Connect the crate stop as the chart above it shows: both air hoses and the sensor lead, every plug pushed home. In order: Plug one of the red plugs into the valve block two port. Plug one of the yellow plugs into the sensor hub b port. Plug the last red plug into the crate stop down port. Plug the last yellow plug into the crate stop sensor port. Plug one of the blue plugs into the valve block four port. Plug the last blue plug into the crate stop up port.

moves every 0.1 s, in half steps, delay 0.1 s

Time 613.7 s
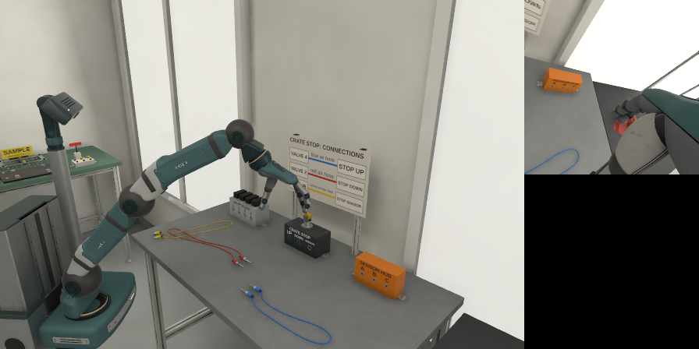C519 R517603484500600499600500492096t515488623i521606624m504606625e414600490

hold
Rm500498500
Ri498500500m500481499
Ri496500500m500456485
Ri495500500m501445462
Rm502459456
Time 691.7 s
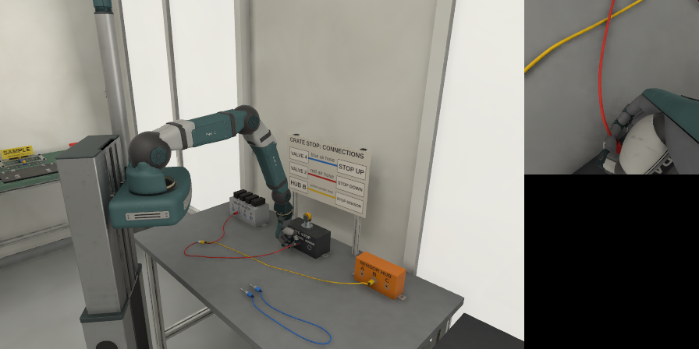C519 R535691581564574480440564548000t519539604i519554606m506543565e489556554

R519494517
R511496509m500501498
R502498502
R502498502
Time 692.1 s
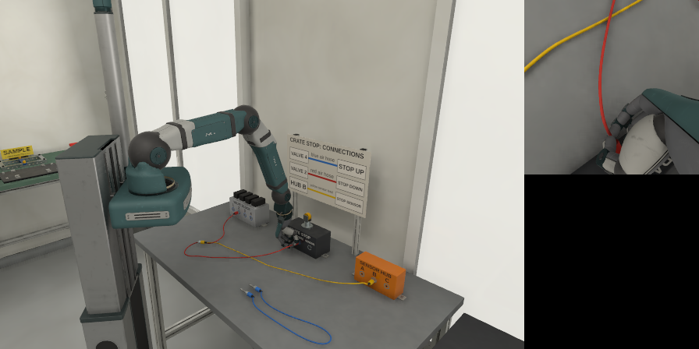C519 R535691581565574481441564548000t519539605i520554607m506544563e489555553

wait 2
R502498502t501514492i503486491m500500501
Rt500505498i501496497m500499505
R500498500t499494501i499508500m500499506
R498494500t498489502i498513501m500499509
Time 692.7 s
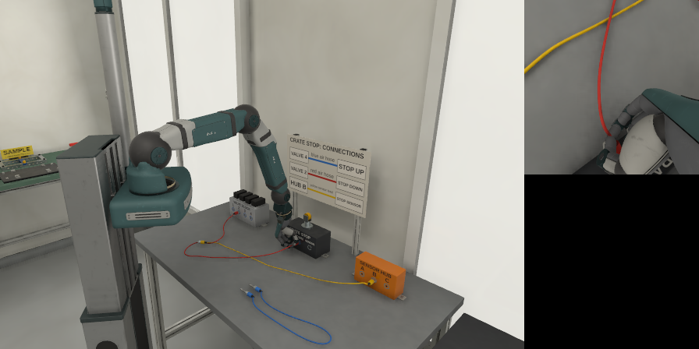C519 R534691581565574481441564548000t519538605i519555607m506544566e489555553

R484476507500498500500t498488502i498512501m500500506
R469454512500494500500t499492501m500500505
R463438519500492500500t500497500i500502500
R470440522500492500500
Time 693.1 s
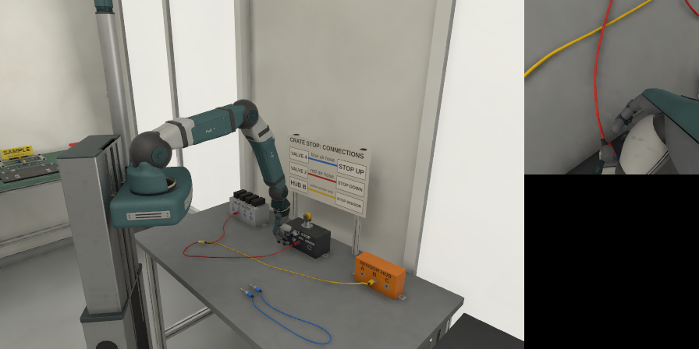C519 R530684583566574483439564547014t517527607i517568608m506543573e485546555

R483462515t500501500i500499500
hold
hold
hold
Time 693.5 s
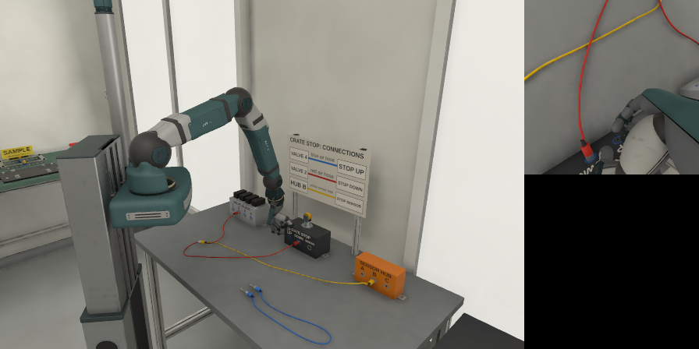C519 R527678586566574485438564545013t517527606i517567608m506543574e483541555

R468504504506518502500t500498500i500502500
R434508509514538503500
R409510515522552502500t500498500
R393512514529560506500
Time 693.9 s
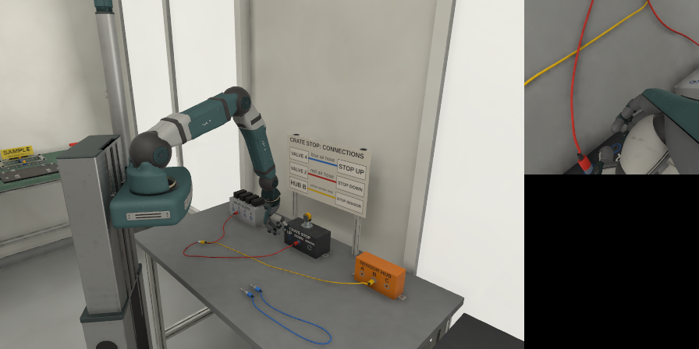C519 R518679587562576479447560560015t517526606i517569608m506543574e479539559

R385512514531564510500
R385510514533564516500
R383510515533562518500
R385510512534560522500
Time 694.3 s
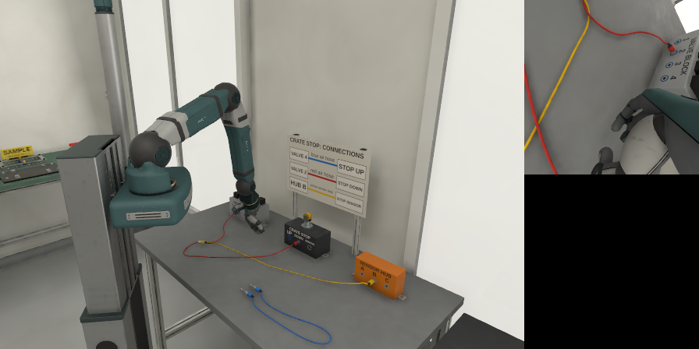C519 R494682590543586473479539590016t517525606i517569608m506543574e469538565

R385510512534558526500
R388512510534554528500
R392516510532552530500
R396518510531548534500
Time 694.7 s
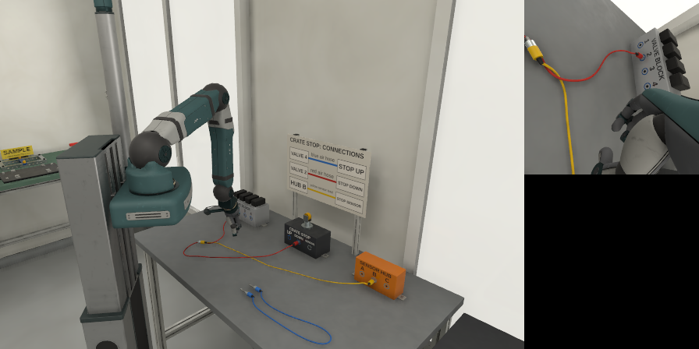C519 R469684593516597483515514598016t517525606i517569608m506543574e458541572

R400522507529542534500
R408522505527538534500
R420522506524532532500
R436518505518524527500
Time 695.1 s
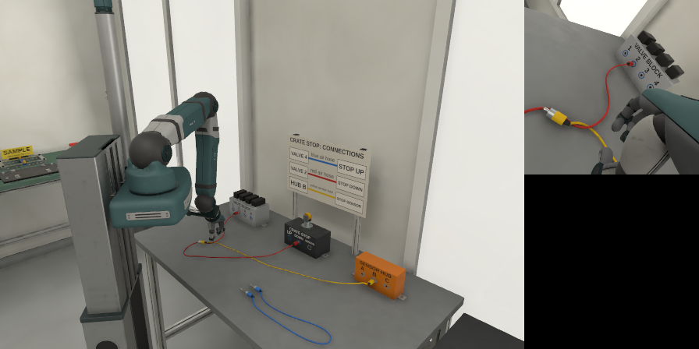C519 R448689595489599503542502591016t517525606i517569608m506543574e448551579

R462510503511514515500
R486504501504504506500
hold
hold
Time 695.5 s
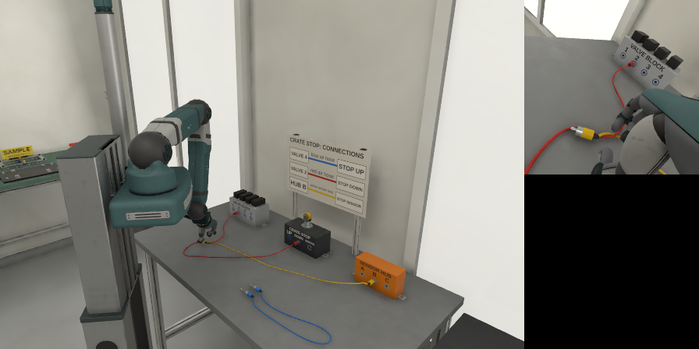C519 R441691596481597511550500587016t517525606i517569608m506543574e444554580

hold
hold
R491508511512506505500t500502499i500498499
R482518521525512510500t500505498i500495498m500500498
R478528524529512512500t500502499i500498499m500501500
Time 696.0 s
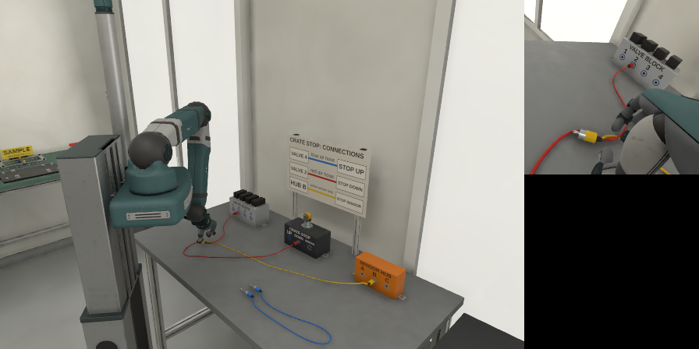C519 R439693599478595520554494584013t517527606i517567607m506543574e443559581

R480534522527510512500t500504499i500496499m500500498
R487534513519508509500t500499501i500500501m500500501
R494528504510504505500t500502500i500497500m500500499
R498516500t500498501i499502501m500500502
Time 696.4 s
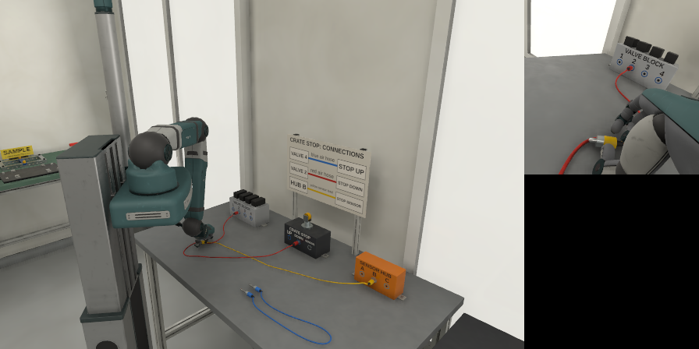C519 R436699603473590535559486580010t517529606i518565607m507543573e440572582

Ri500502501
Rt500497502
Rt500497502i500501500
Rt500502502i500495500
Rt500503501
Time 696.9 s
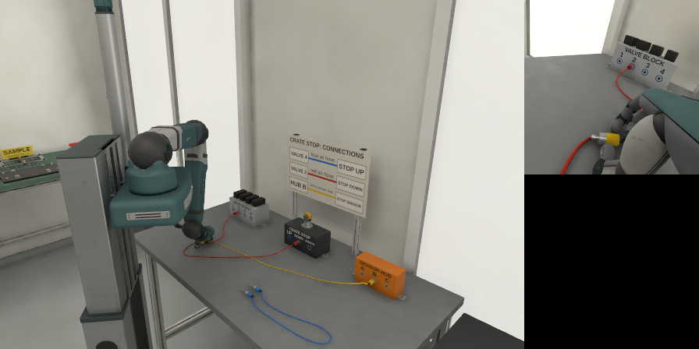C519 R436700603473590535559486580011t517529605i518566608m507543574e440572582

hold
Rt500502500i501495500
Rt500502500i501495500
Ri501497500
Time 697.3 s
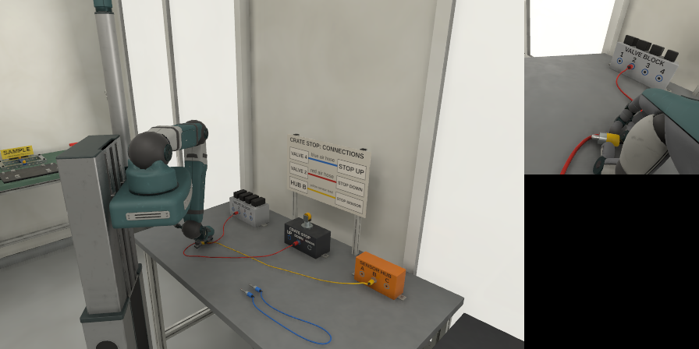C519 R436700602473590535559486580005t518532606i518560608m507543574e440573582

Rt500501499i500498498m500500499
Rt500506497i501493496m500500497
R500498502t500509496i501490495
R500480502t500507498i501492497m500500497
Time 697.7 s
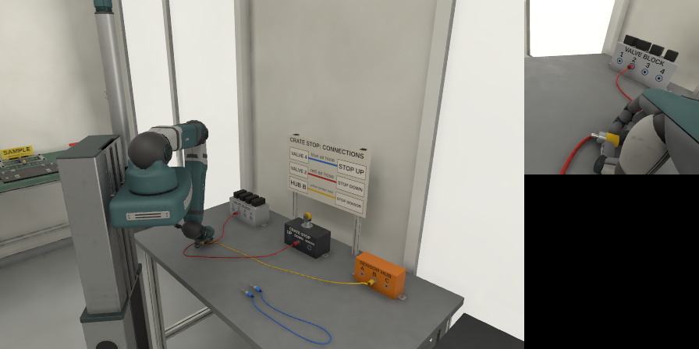C519 R436700602473590535559486580003t518533605i518558607m507543573e440572582

R500458500t500506498i501494498m500500497
R500436498t500503499i501497499m500500497
R500428500t500503498m500500497
R500452500t500504498m500500497
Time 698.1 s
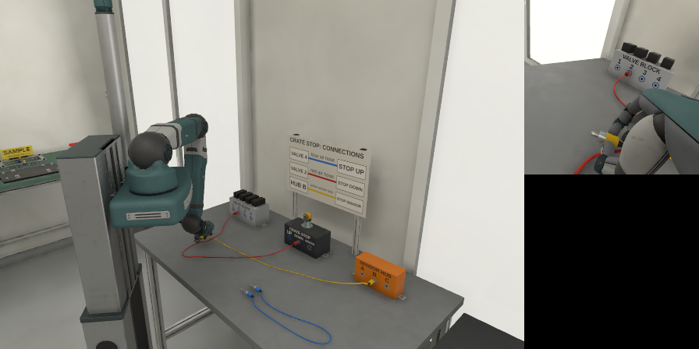C519 R436689603473590535559486580003t518533607i519558608m507543569e440560582

R500484500t500505497i501495497m500500497
Rt500503498i500496498m500500497
Rm500500497
Rm500501498
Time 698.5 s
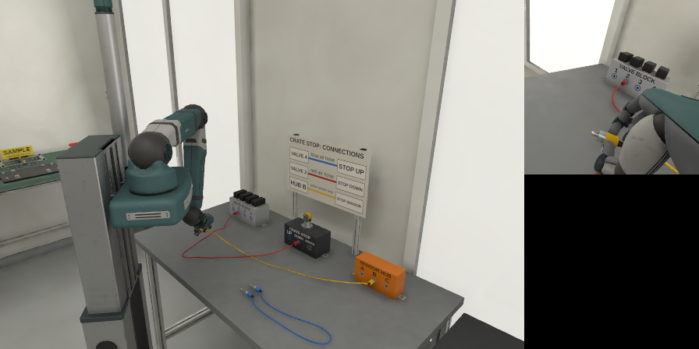C519 R436685603473590535559486580002t518533606i519558608m507543565e440558582

Rm500501498
Rm500501499
R498500498
hold
hold
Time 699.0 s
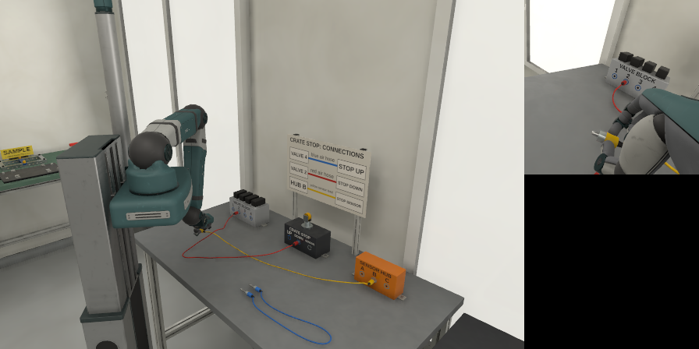C519 R436686602473590535559486580003t519533606i518558608m507545563e440558582

hold
R525486490496512506500
R555470480491526515500
R578460468487540521500
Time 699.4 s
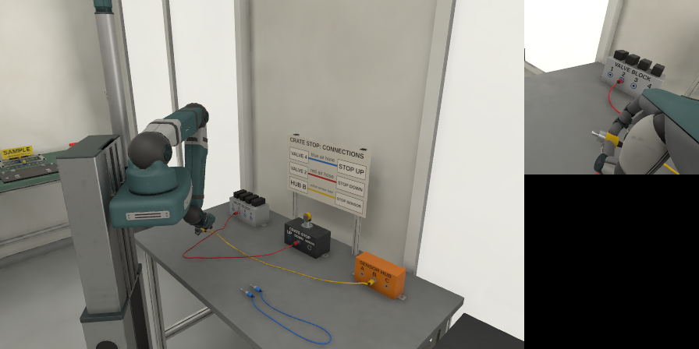C519 R441683600472589535566492574003t519533606i518558608m507545563e445554580

R593458461486548525500
R601460459486552527500t499503498
R605466456488556527500t499504497i501495497
R607472454488558527500t499505497i501494497
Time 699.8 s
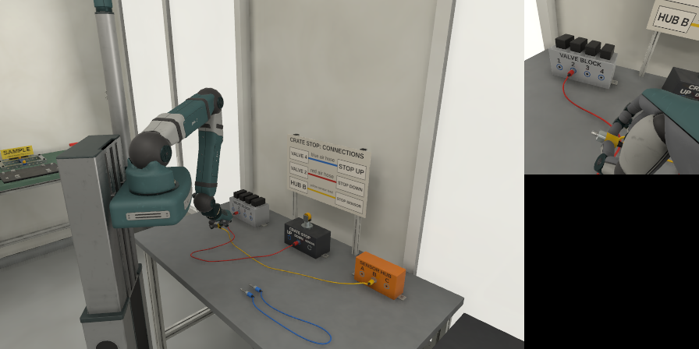C519 R458675593468587538587510549003t518533606i518558608m507545563e457543574

R611478452488558527500t500506497i502493496
R611486452490560527500t500507496
R611494452490560527500t500508496i501492495
R613500450492560527500i501492495
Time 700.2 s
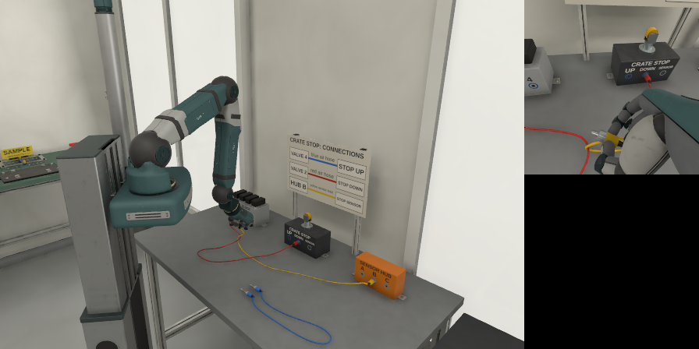C519 R483671583469583547594534502003t518534606i519558608m507545563e474531558

R615506450492560527500t500509496i501490495
R613514450492558525500
R610520448494556525500
R607532450494554523500
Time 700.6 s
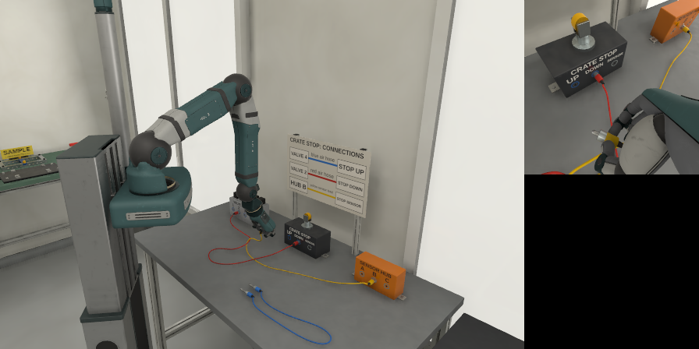C519 R506673573476580555577550462002t518534606i518557608m507545563e486531546

R603544452494550523500
R597552459493546521500
R590556467495540516500
R583550488497530512500
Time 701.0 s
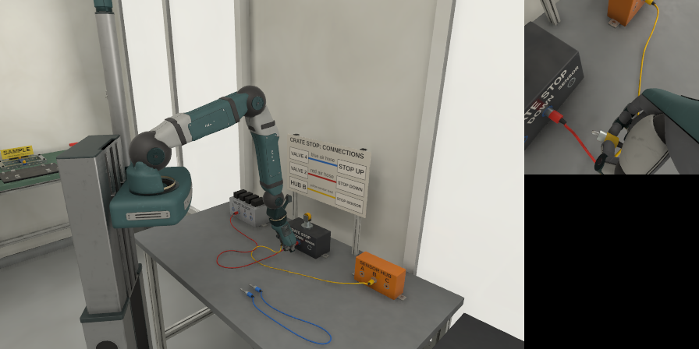C519 R526684565483578560551559437002t518534606i518557608m507545563e496542538

R575540509499520508500
R558526522500510504500
R542516523
R523508514
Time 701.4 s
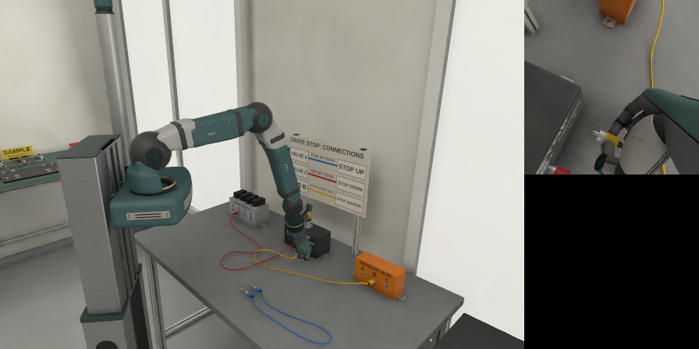C519 R539691569485578560542560432002t518534606i518557608m507545563e499552538

R508502503500500500500
Rt500508496i502492496
Rt499505497i501495497m500501499
Rt499504498i501496498
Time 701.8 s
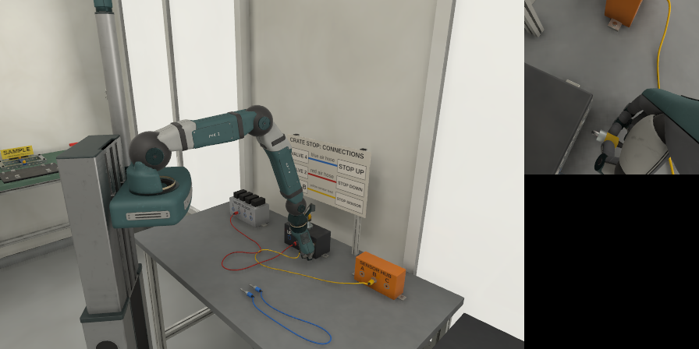C519 R540691569485578560542560432003t518534606i519557608m507545563e499553538

hold
R502500500
Rt500504498m500499501
hold
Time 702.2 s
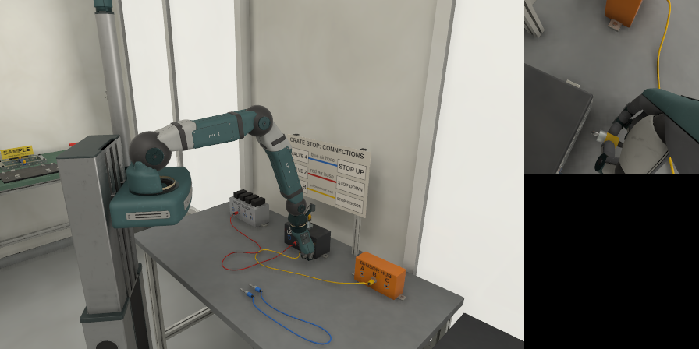C519 R540691569485578560542560432003t518534606i519558608m507545563e499553538

hold
R507498508
R513498513500502500500
R515500513
R513500509500500500500
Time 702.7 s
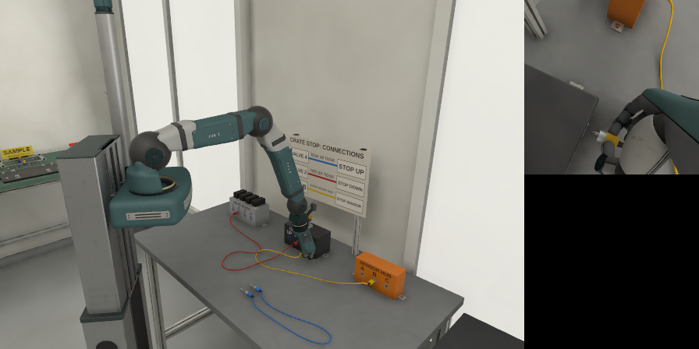C519 R542691571486578561541560432003t518534606i519558608m507545563e499555539

R511498507
R511498507
R509500507t501505498i501494497
Rt501506497i501493496
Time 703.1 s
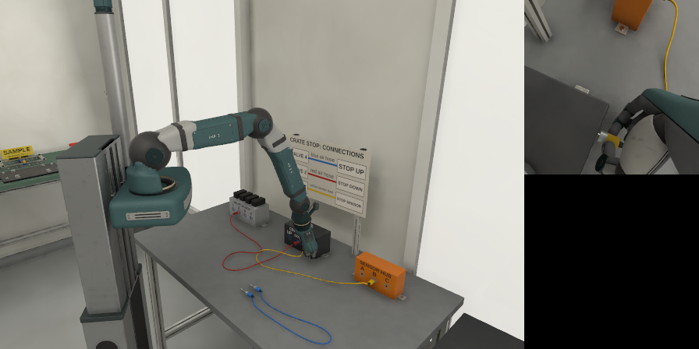C519 R544691573486578561541560432002t517534606i519558608m507545563e499556539

Rt502507497i501492496
hold
Rt502510495i502489494
R504500504502498496500t503516491i503484490
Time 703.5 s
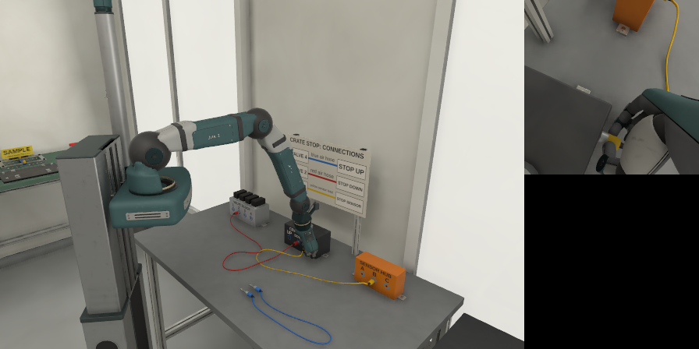C519 R544691573486578561542560432002t516534606i518558608m507545563e499556539

R506500504504498494500t504518490i504482488
R506500506t504519489
R509500507
R511500507
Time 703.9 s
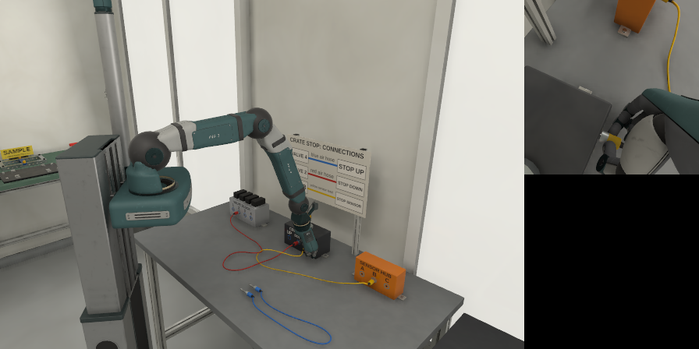C519 R544691573487578561544560433002t516534606i518557608m507545563e499556539

R513498507
R515498509
R515498513
R517498515
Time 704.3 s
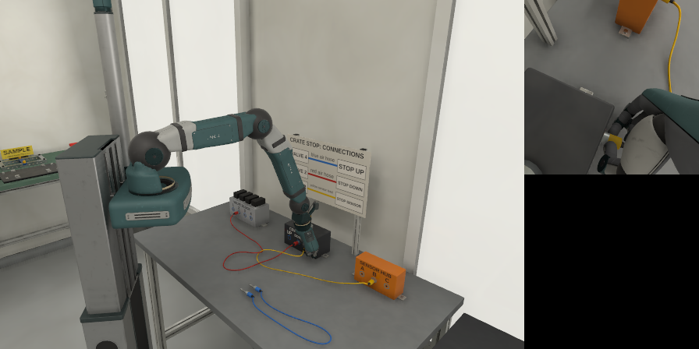C519 R545691574487578561543560433001t515535606i518557608m507545563e499556539

R519498515
hold
hold
R508496505
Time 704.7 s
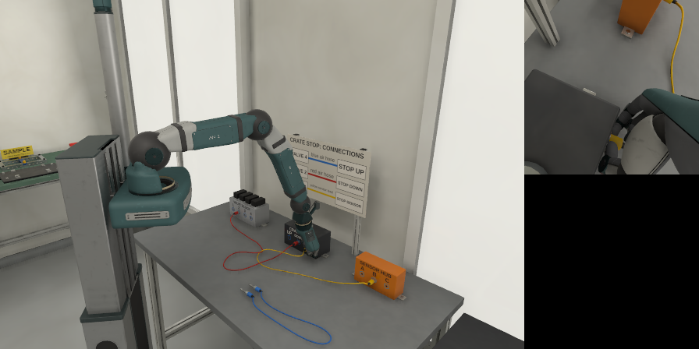C519 R546691574487578561543560433001t515535606i518558608m507545563e499557539

R504498502
R504498500
hold
R504498502
hold
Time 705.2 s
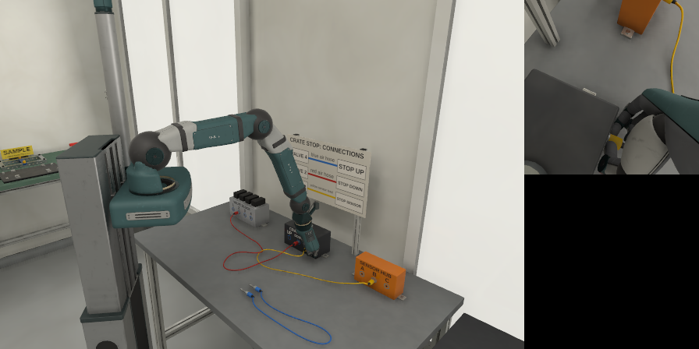C519 R546691574487578562544560433001t515535606i518557608m507545563e499556539

Rt503514492i503486491
Rt501505498i501495498
Rt500499500i500501500
Rt500496501i500503500
Rt500494501i499505499
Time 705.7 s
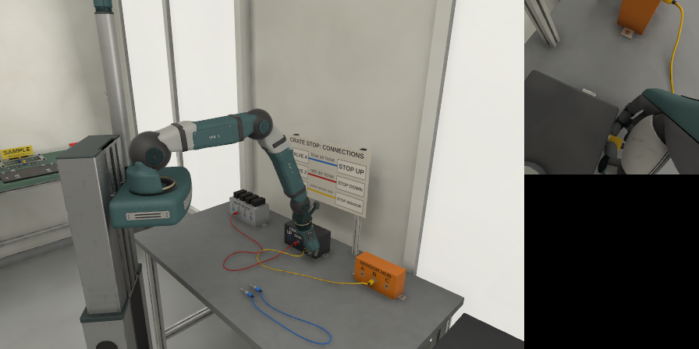C519 R546691574488578562544560433004t515533606i518559609m507545563e499556539

Rt501492499i499510499m500499505
Rt502495500i499508499m500500506
Ri500504500m500500506
Rm500500506
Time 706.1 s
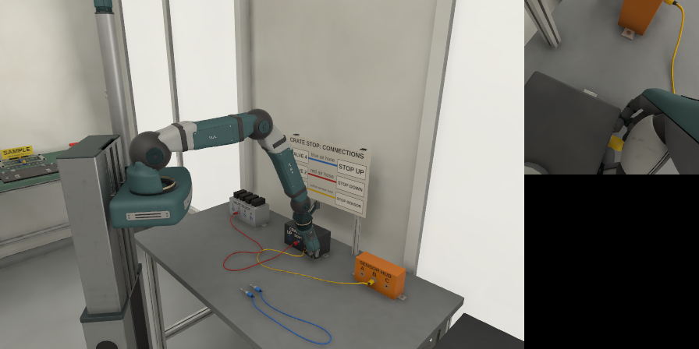C519 R546691574487578562544560433015t516526606i517568608m507544569e499556539

R498500498m500499505
hold
R498500498
R498496496
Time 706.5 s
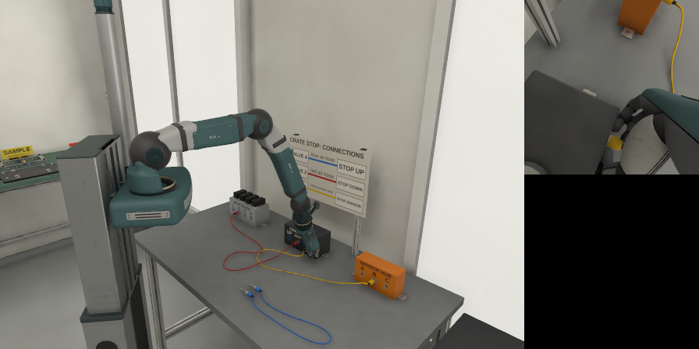C519 R546691574487578562544560433014t517526606i518567608m507543574e499556539

R493478486500498498500
R486462473500492496500
R473462458497470490500
R458474447493444484500
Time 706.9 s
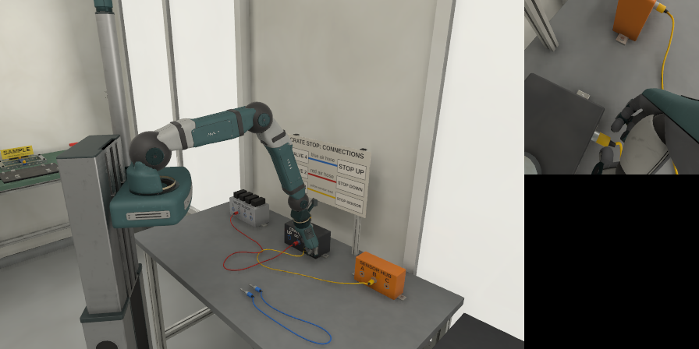C519 R542685569484579559553558438014t517526606i518567608m507543574e499548536

R452488443489428481500
R450498444484422477500
R448500446482420475500
R448500448480420473500
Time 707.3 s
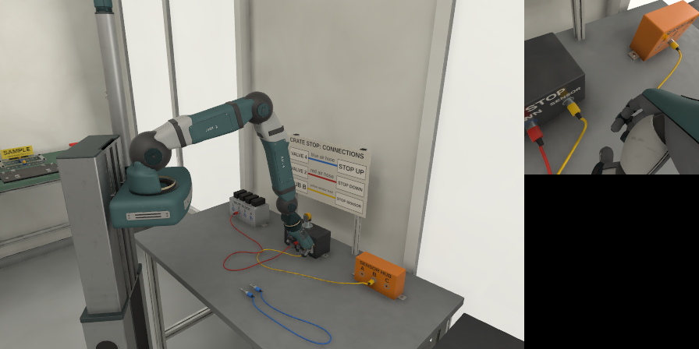C519 R531684556470588537587541473014t517526606i518567608m507543574e499541532

R448500450478422474500
R444500450476422474500
R444500450474424474500
R446502452474426472500
